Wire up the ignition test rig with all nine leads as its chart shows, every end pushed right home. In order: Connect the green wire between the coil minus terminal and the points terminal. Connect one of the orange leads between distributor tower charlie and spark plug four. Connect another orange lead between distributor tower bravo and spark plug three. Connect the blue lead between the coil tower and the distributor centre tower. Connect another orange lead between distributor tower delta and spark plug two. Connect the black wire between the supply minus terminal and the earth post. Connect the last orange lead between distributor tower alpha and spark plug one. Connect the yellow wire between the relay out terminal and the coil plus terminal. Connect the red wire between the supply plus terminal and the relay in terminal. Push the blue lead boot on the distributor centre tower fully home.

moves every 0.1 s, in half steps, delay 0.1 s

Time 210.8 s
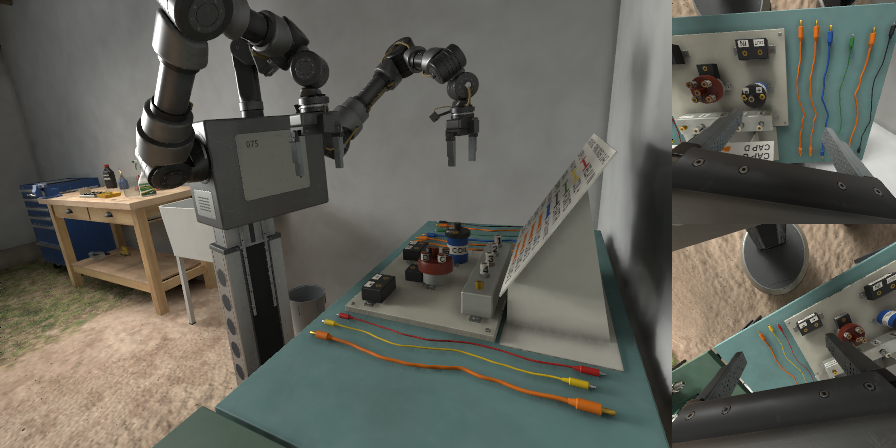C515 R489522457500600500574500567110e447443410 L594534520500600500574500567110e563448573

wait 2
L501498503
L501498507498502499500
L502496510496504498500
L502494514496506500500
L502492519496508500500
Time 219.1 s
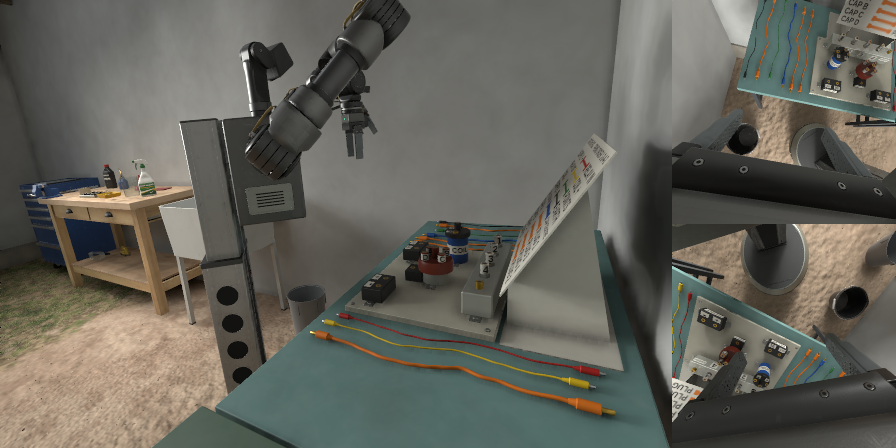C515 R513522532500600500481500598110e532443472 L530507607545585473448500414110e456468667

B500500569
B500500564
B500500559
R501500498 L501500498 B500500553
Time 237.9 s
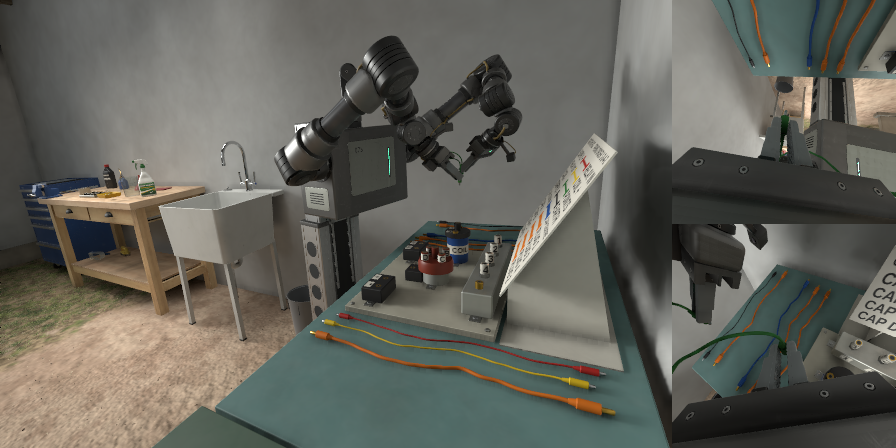C515 R592546524570571510515500401010e530469464 L609546560455571555422500437010e644466581

B500500416
B500500417
B500500419
B500500422
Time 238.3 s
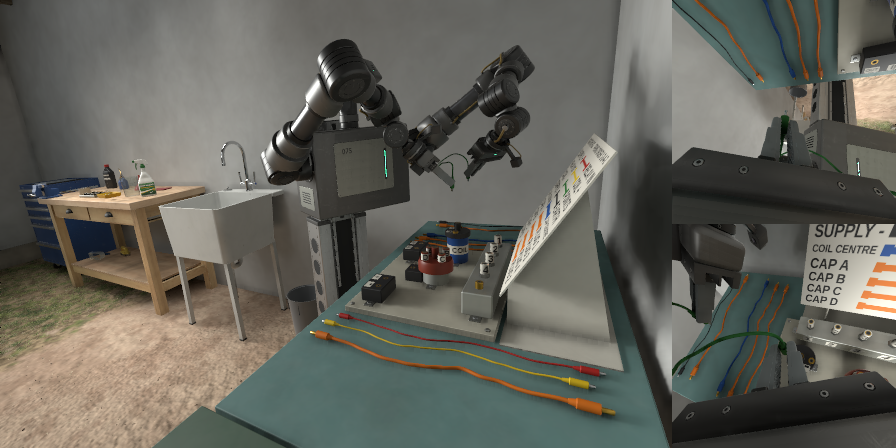C515 R579546504571570493490500401010e504469461 L604546535470571564409500458010e643466547

B500500425
B500500430
B500500435
B500500440
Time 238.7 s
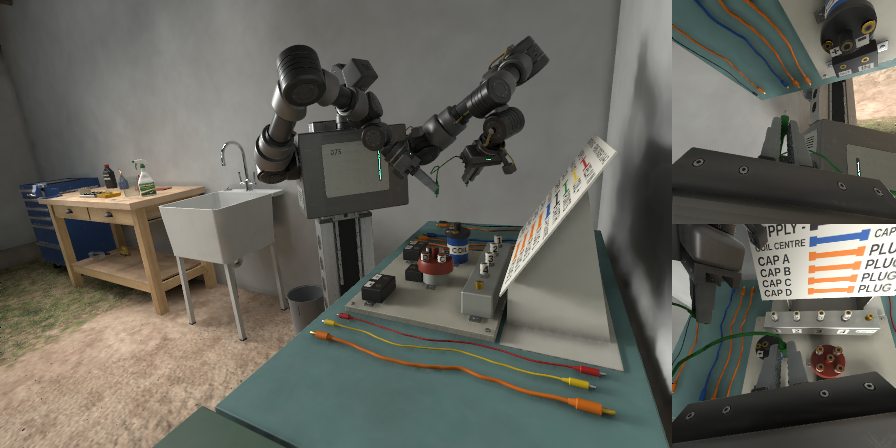C515 R563546489567570477468500405010e480469464 L594546514486571569402500480010e635466516

B500500445
B500500453
R502500501 B500500460
L501500503 B500500467
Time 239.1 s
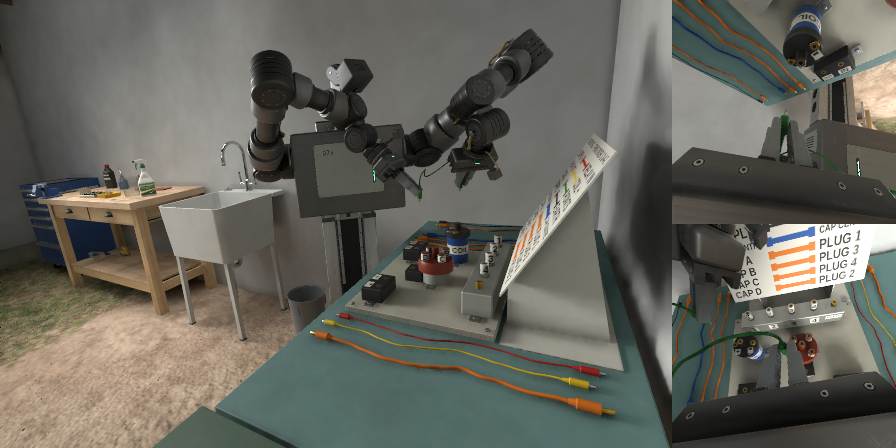C515 R550546481563570467453500412010e464469470 L585546500497571571400500496010e625466496

B500500475
B500500483
R501500503 L502500501 B500500491
hold
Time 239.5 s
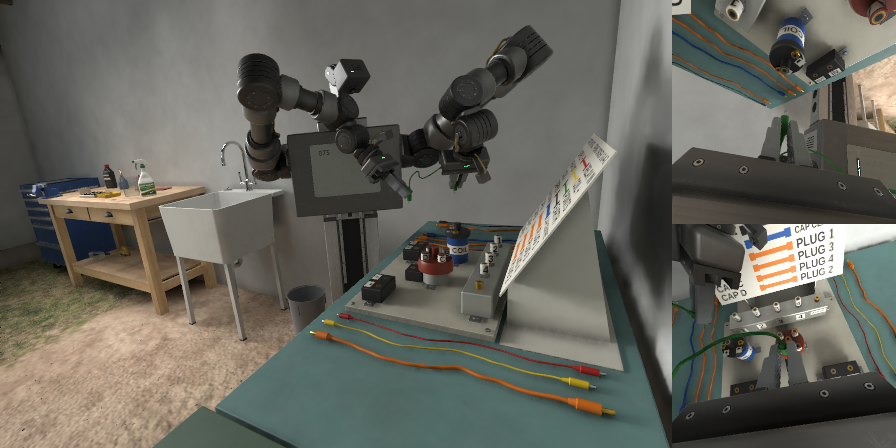C515 R543546478560570462446500416010e457469474 L579546494503571571400500504010e620466487

hold
hold
hold
hold
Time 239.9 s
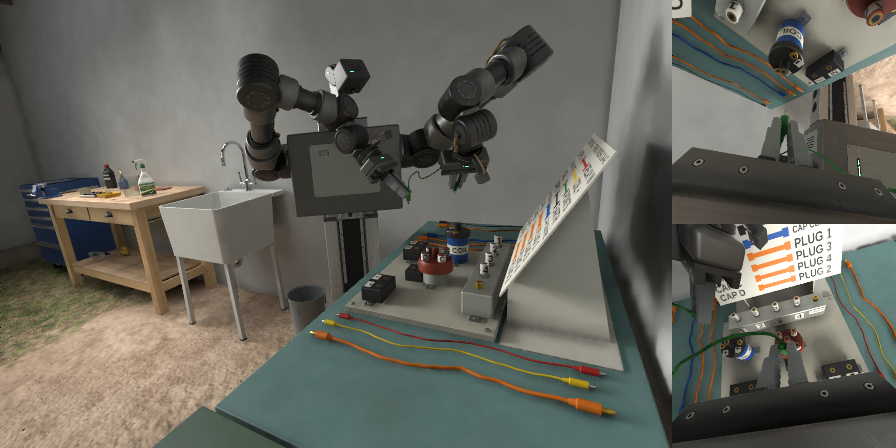C515 R543546478559571461445500416010e456469474 L579546494503571571400500505010e619466486

R502538501500498500500 L502522501
R504578500 L504544502500498500500
R507606499500496500500 L506556501
R506606496 L507556499500498500500
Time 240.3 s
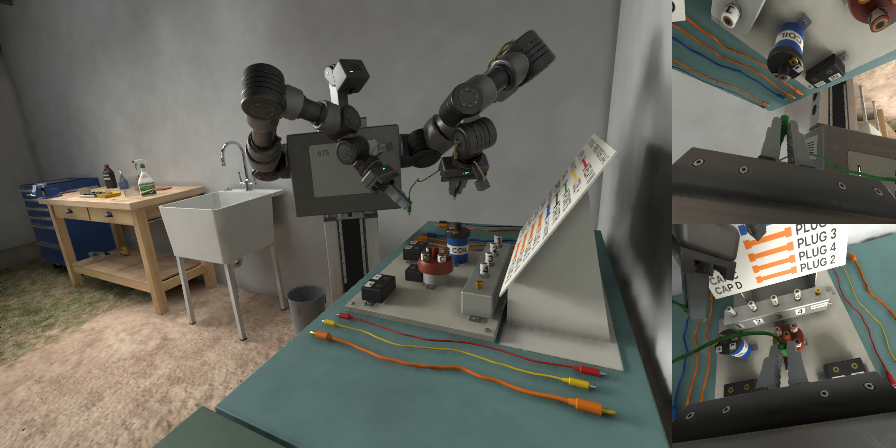C515 R544556478560570462446500416010e459475471 L579551495503571571400500504010e620469485

R502606501 L502556501
R499598502e523588473 L499552502
R499586502e514582478 L499548502
R500574500e506570483 L500542500
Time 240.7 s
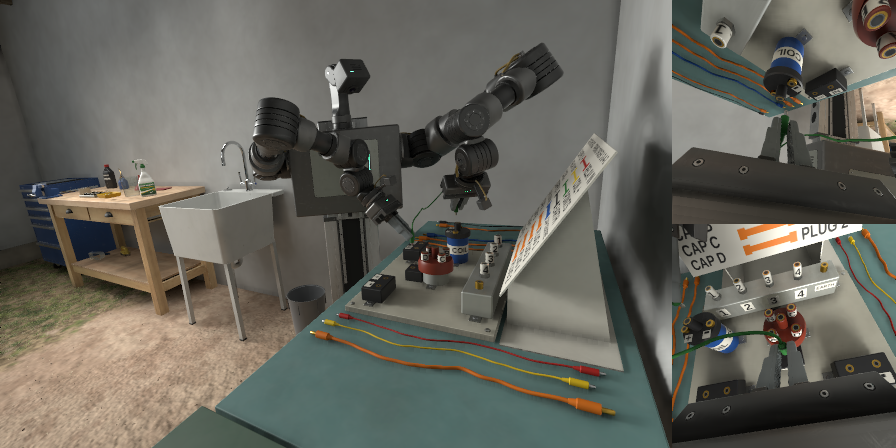C515 R544577478560571462447500415010e465494464 L580562495502570571400500503010e622477480

R499552502 L500534500
R497534501 L500524500
R499518502 L499516502
R500510500 L499510502
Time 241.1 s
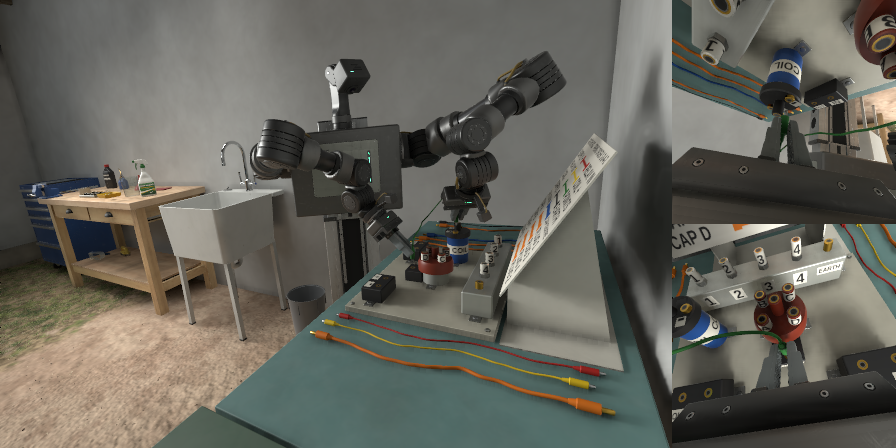C515 R544587478560571463447500415010e467505462 L580569495502571571400500503010e623482477

hold
hold
hold
hold
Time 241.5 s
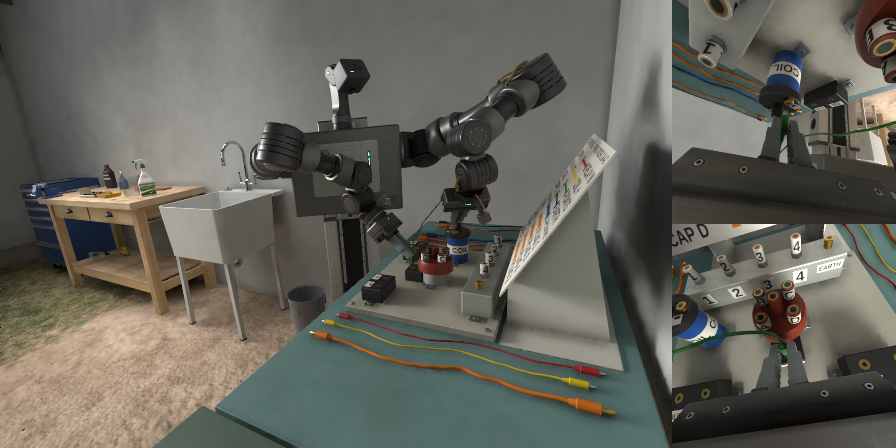C515 R544588478560571462447500415010e467507461 L580570495502571571400500503010e623483476

hold
R498510499 L498510499
R496520498 L498520499
R498522499 L498522499e502524490
R498518499 L498518499e508528493
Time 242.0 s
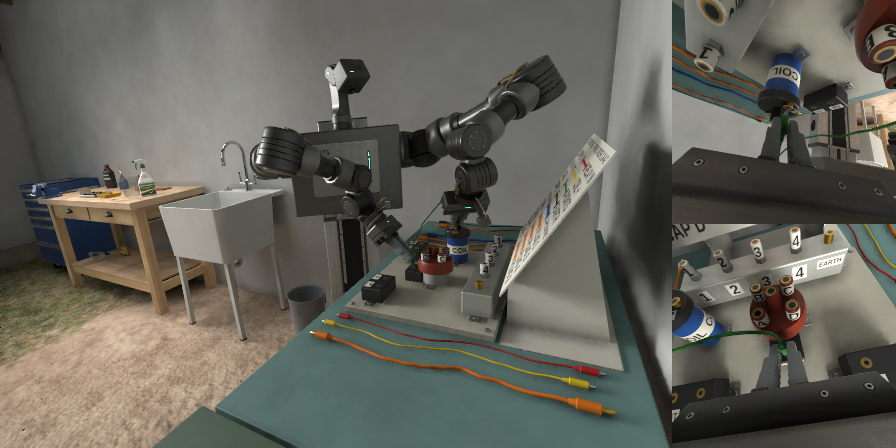C515 R544591478560571462447500415010e466509461 L580573495502571571400500503010e622485475

R500516500502500501500 L499514502
R500516500 L500512500498498499500
L500510500
hold
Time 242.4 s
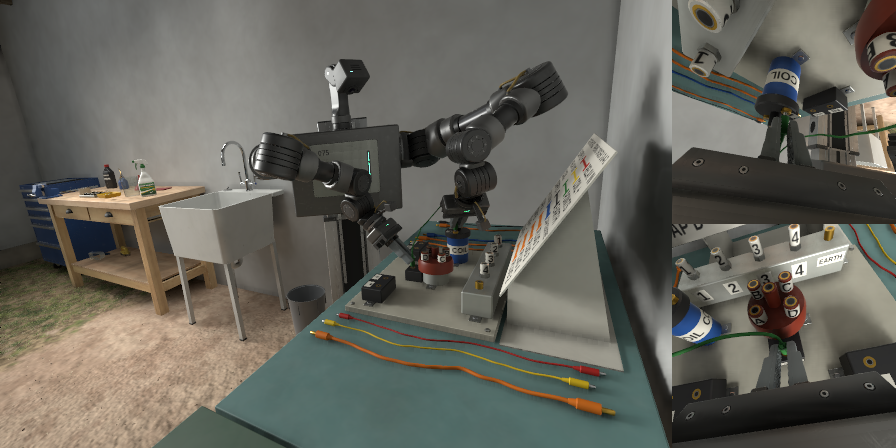C515 R544592478561570462447500415010e465512460 L580574495502570571400501503010e623489474

hold
hold
R500518500 L500514500
R500524500 L500520500
R500522500 L500520500
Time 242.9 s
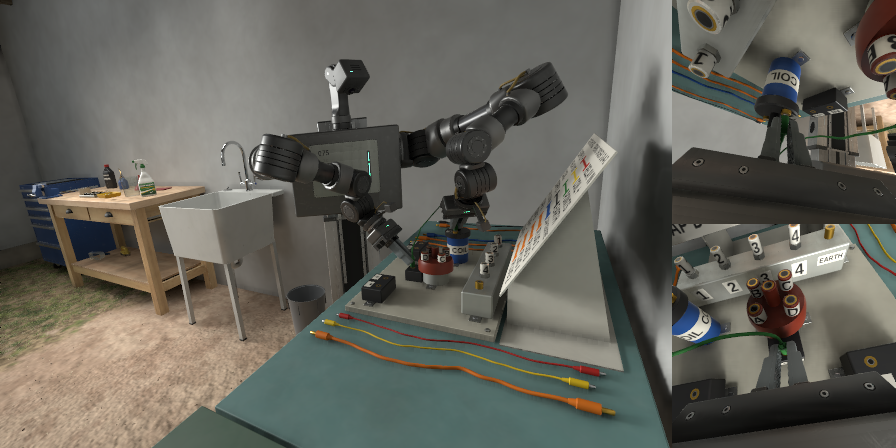C515 R544593478561570462447500415010e465513460 L580575495502571571400501503010e623489474

R497522501 L500518500
hold
hold
hold
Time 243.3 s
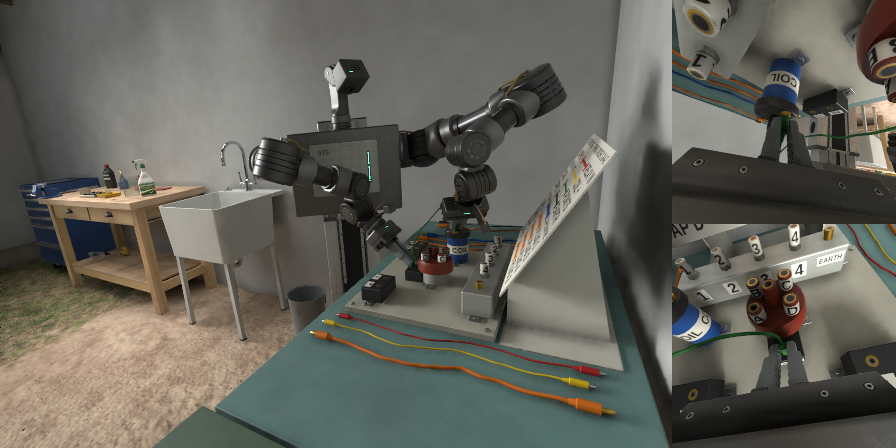C515 R544593478562568461447500415010e464515460 L580576495503570572400501503010e622490473

L500518500497500503500
hold
R497514501 L498510499
R497506501506498507510 L498504499497500503510
R497504501504498506508 L498502499497500503508
hold
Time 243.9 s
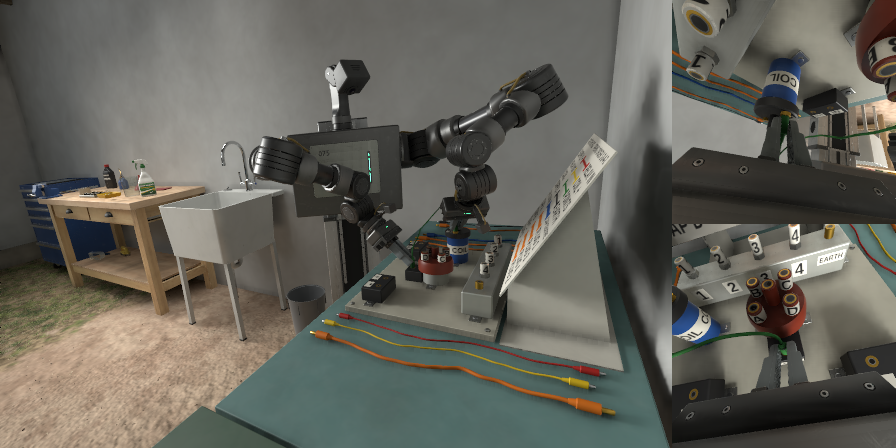C515 R544593478561569462447500415013e464514460 L580575495502570572400500503010e623490473

hold
R500498500
hold
R499498502 L501498498
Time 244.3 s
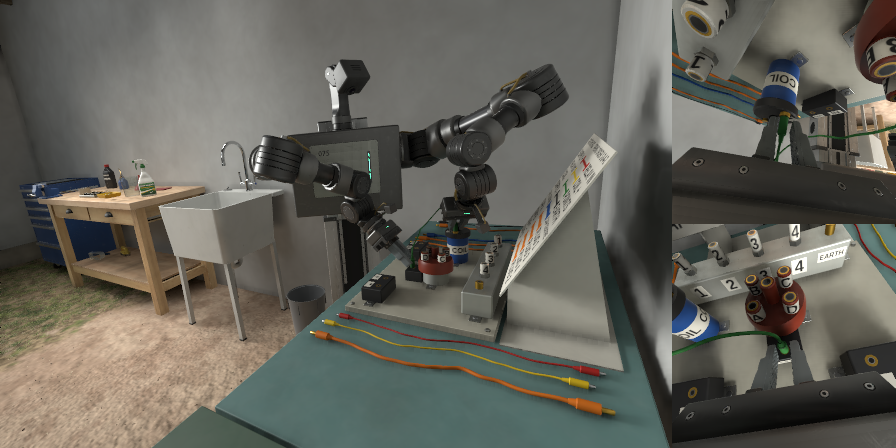C515 R544593478561570463448500415018e465514460 L579576495502571571400500503018e623490474

R493484506 L501484489
R486466511 L499468478
R482448511 L497452468
R484434510 L495444463
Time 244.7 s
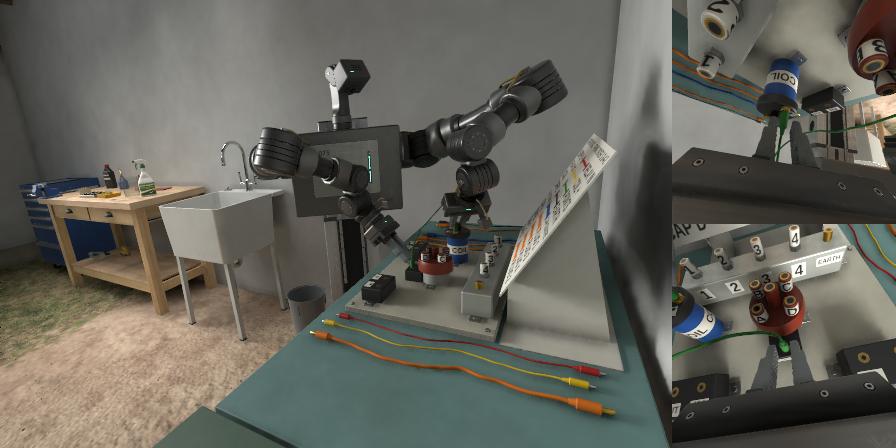C515 R542589479560571463448500415018e465509460 L580571491502571571400500503018e622487474

R486416502501502503500 L495444463498500499500
R485406493503504503500e482388529 L493448468496502498500e464444508
R475398482506510507500 L488450473492504499500e460434515
R460396473508514510500 L480452476487506500500e465440519
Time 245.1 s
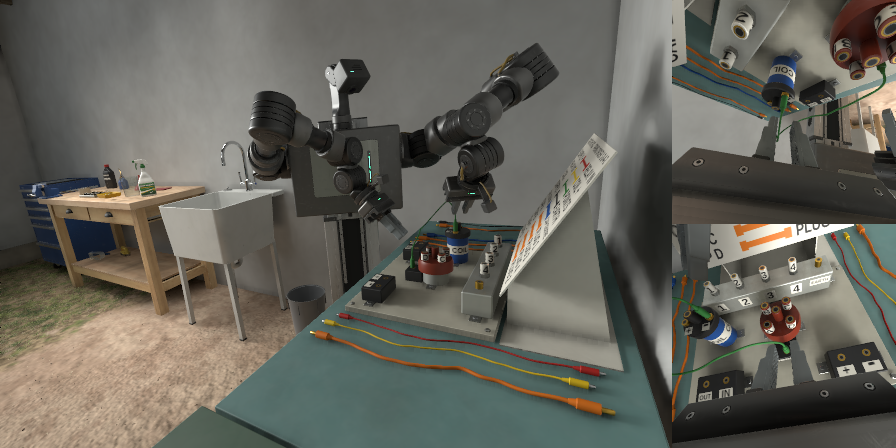C515 R539571479559572463446500416018e463490465 L579560484503572569400500504018e617478476

R444400464509518513500 L472448474482508501500e474448523
R433406454513522515500 L468444470479508502500e473448525
R426424446517528516500 L465448466477510503500
R415436439519530517500 L460456462474512504500
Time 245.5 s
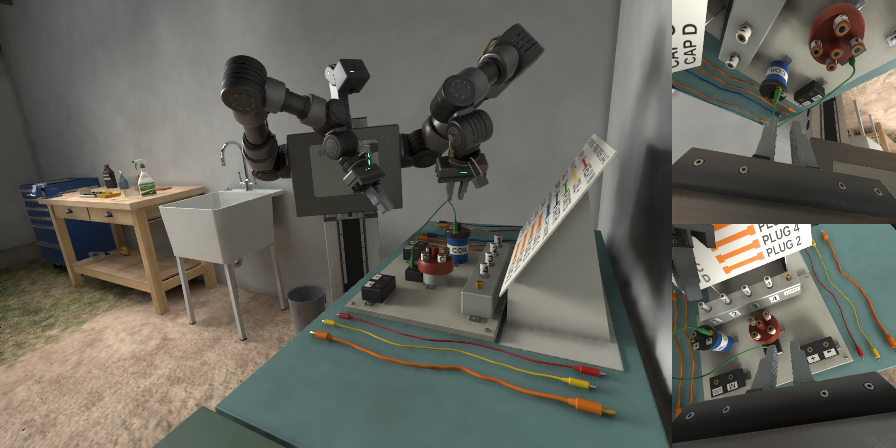C515 R527551471546580461435501424018e449470472 L573549478505581559400500509018e610466480

R407454434519534515500 L456466458473514505500
R401466428521536516500 L450472455473514505500
R397476427524538515500 L447476452473514507500
R396478429524538515500 L449478453473514507500
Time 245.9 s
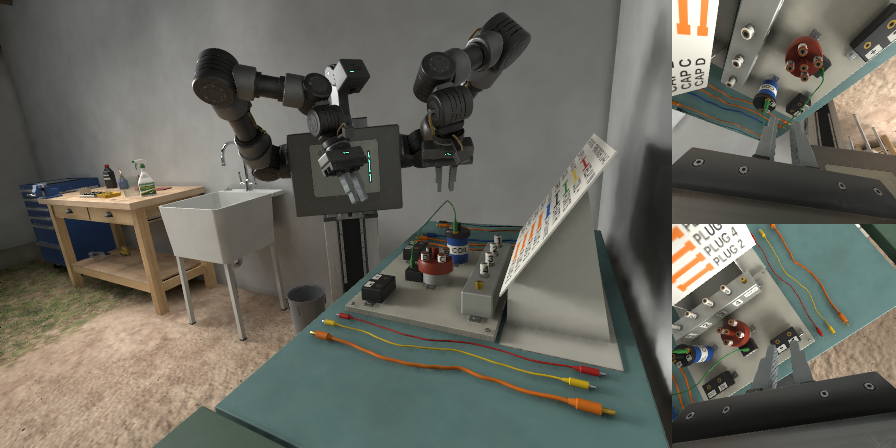C515 R508542457527590465418502442018e432463477 L564542469508591542402500519018e604459483

R405480435520534514500 L454482457473514505500
R421484446517528512500 L459484464478512505500
R443488461513522510500e493490510 L470488475483508503500
R463492474507514508500e503484512 L481492483489504504500
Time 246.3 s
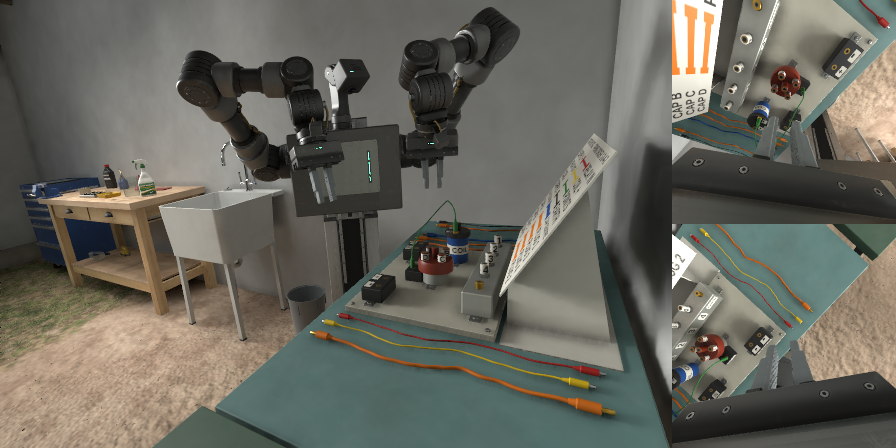C515 R490538444513596474407502463018e423463479 L554538461507597525404500528018e598455484

R483496488e506486511 L493496492495502502500
R495498496499502502500
hold
hold
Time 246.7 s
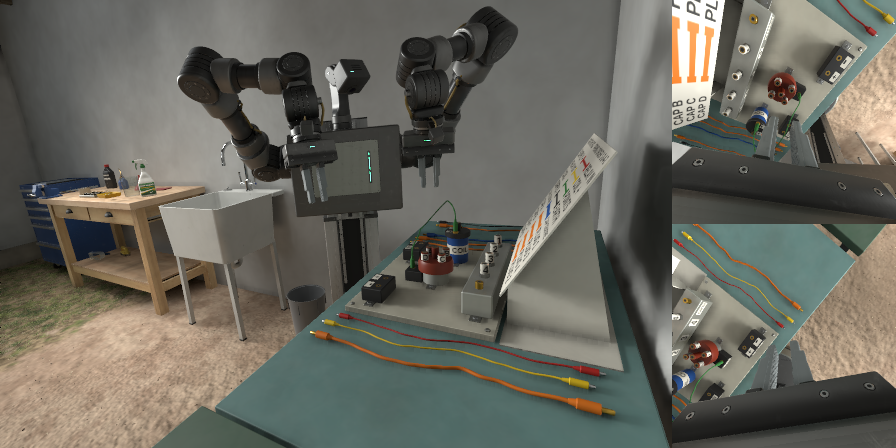C515 R486537442509597475406500467018e423461481 L553537459507597522404500529018e597454485

hold
B500500503
B500500509
B500500517
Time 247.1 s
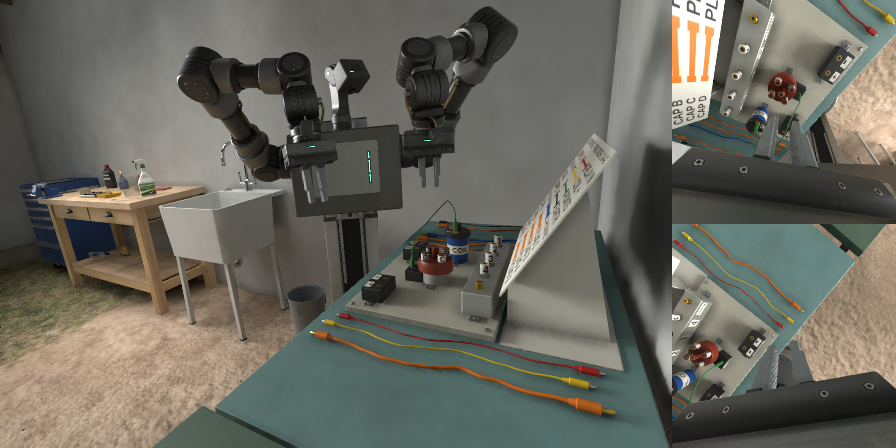C515 R487537442509597475406500466018e423461481 L553537460506597522404500529018e597454485

B500500524
B500500530
B500500537
R502500501 L502500501 B500500543
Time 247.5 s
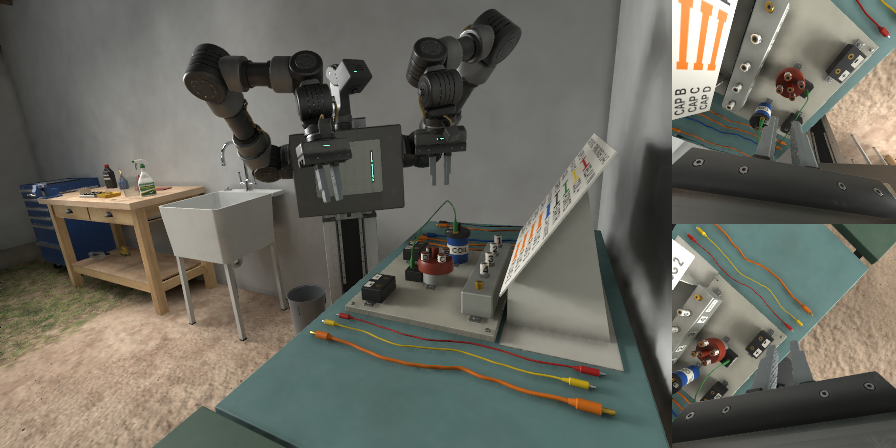C515 R497537440511596476409500459018e429461475 L561537464505597522402500521018e602454491

B500500549
B500500554
R502500501 L502500501 B500500560
B500500565
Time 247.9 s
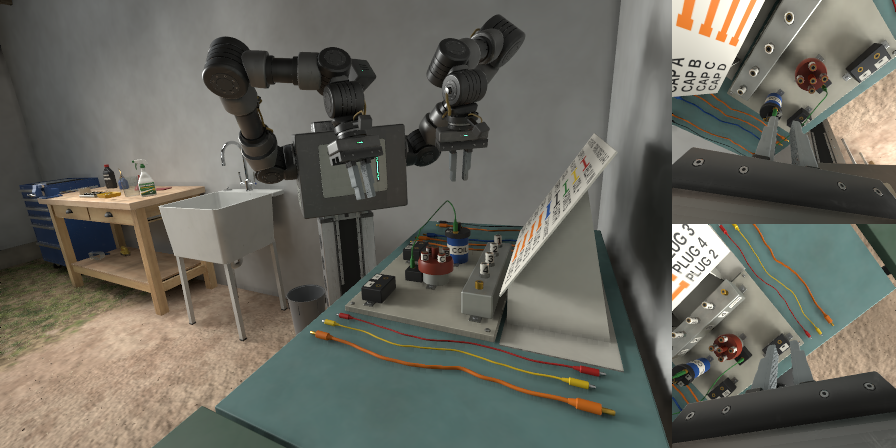C515 R516537440514597478416500446018e443461465 L576537473501597523400500506018e612454506

R502500501 L501500503 B500500569
B500500573
B500500577
B500500580
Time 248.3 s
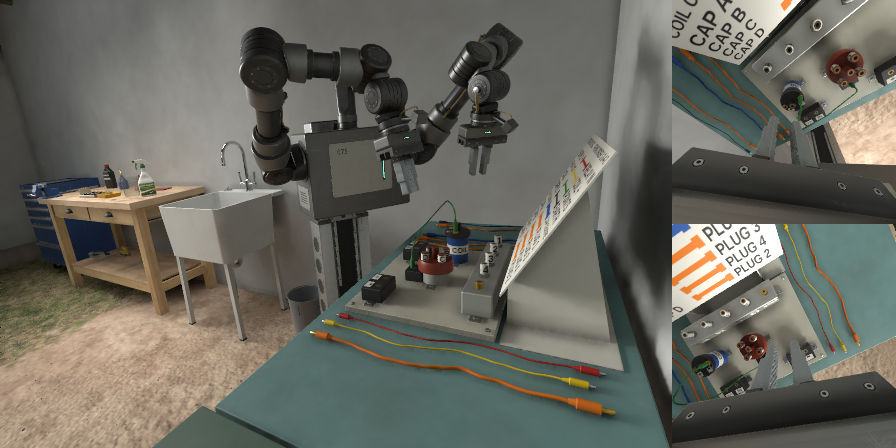C515 R542538445519597482429500430018e465461454 L594538490497597522401500485018e622454528

B500500582
B500500583
B500500586
B500500585
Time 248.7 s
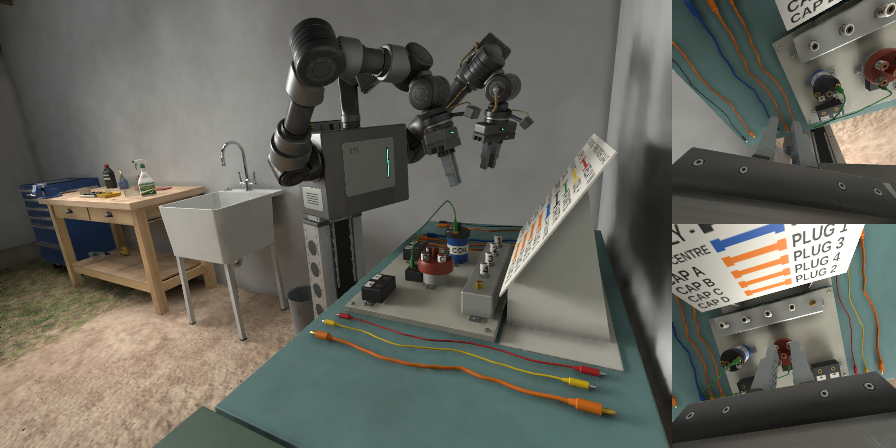C515 R571538458522597487448500414018e493461448 L610537514491597521408500462018e628454557

B500500585
B500500587
B500500585
B500500582
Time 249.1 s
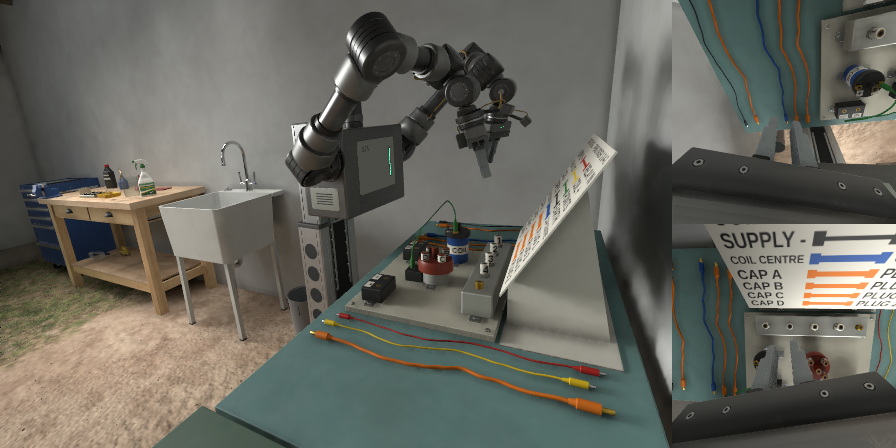C515 R596538478525597493472500404018e524461448 L620538542486597518420500439018e626454589

B500500581
B500500578
B500500575
B500500571
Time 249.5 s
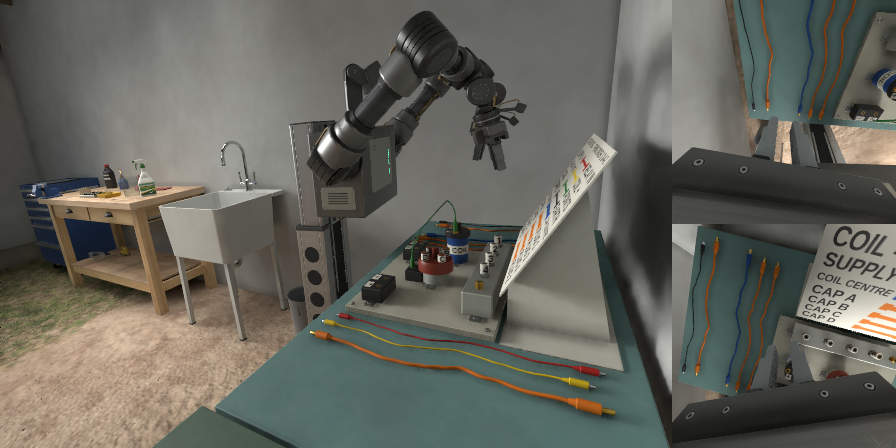C515 R614538501526597499495500400018e552461456 L623538570482597514437500422018e617454617

B500500567
B500500563
B500500558
B500500552
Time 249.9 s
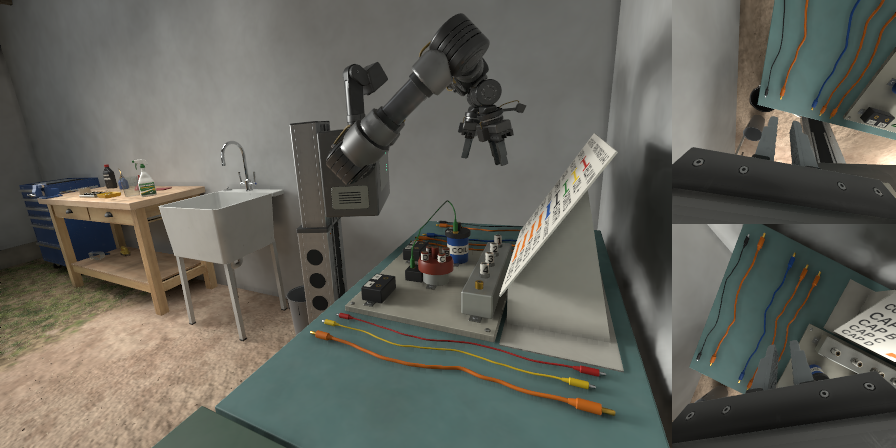C515 R625538524526597504515500401018e573461467 L620538592480597510454500411018e605454638

B500500547
R499500497 B500500541
L501500498 B500500534
B500500527
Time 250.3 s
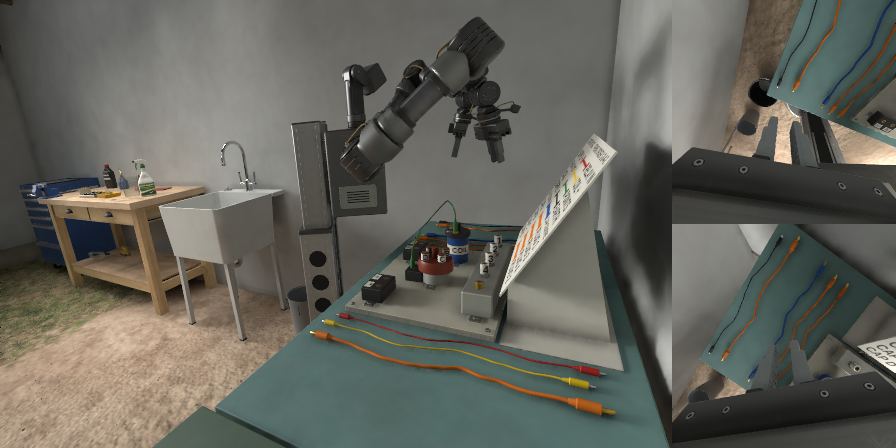C515 R630538540525597507528500404018e586461478 L615538607479597508466500406018e593454652

B500500521
R499500497 L499500497 B500500514
B500500507
hold
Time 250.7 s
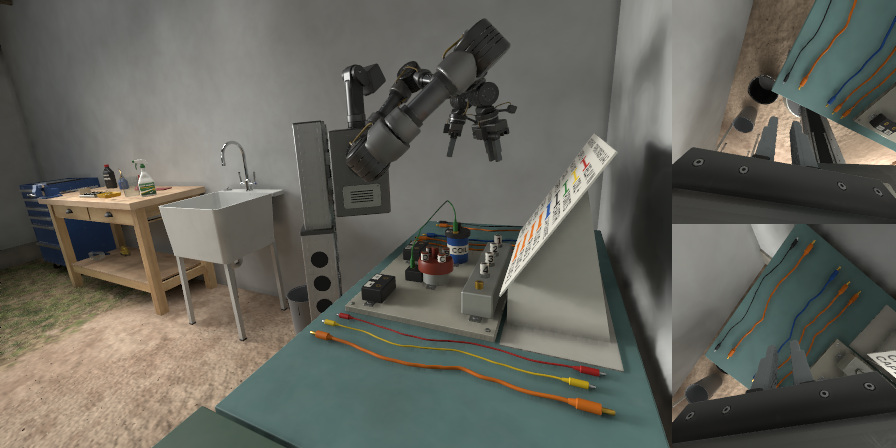C515 R631538547525597509533500406018e592461483 L613538613478597506471500404018e587454657

hold
R501500498 L501498498
hold
L500500500
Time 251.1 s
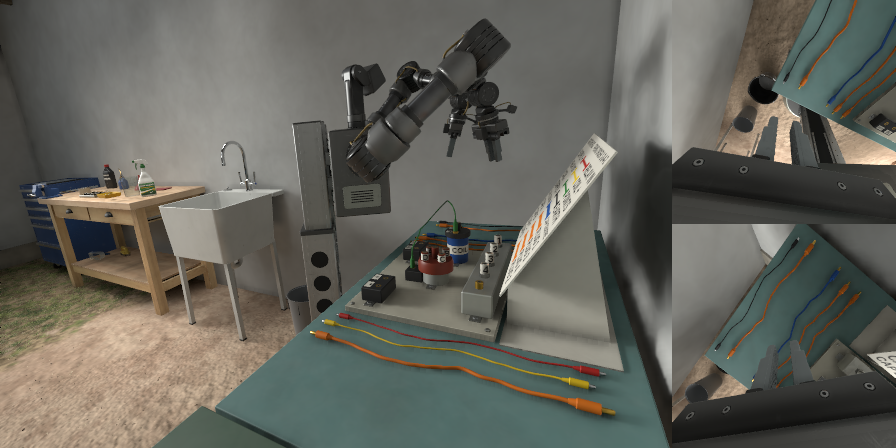C515 R631538547525596509534500406018e592461483 L613537613478597506471500404018e587454657

hold
hold
R507500499501502498512 L498500499500500500508
R542500490501512492500 L496502498502504505500
R582502480502524486500 L494504499503508508500
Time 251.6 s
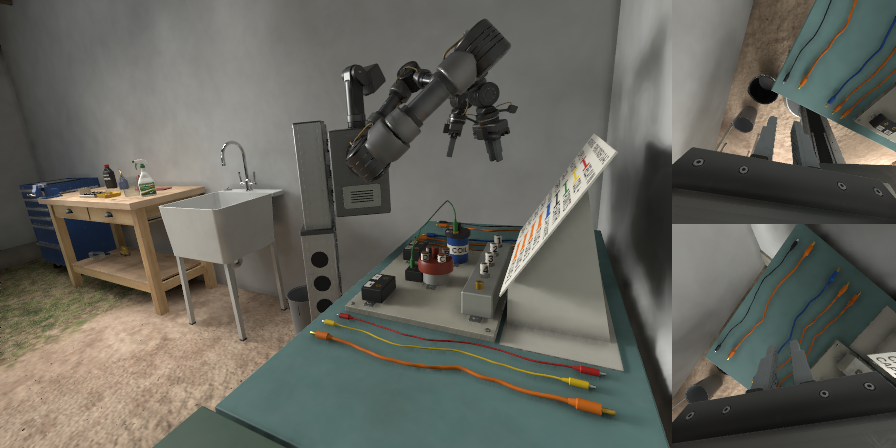C515 R632538546526596509532500405021e592461483 L613538613478597507471500404026e587454657

R609508473504530482500 L494512495504510511500
R621516471505530480500 L493520490504510511500
R621528476503530479500 L493532486504510511500
R619540480501530478500e534540537 L494544480504512511500
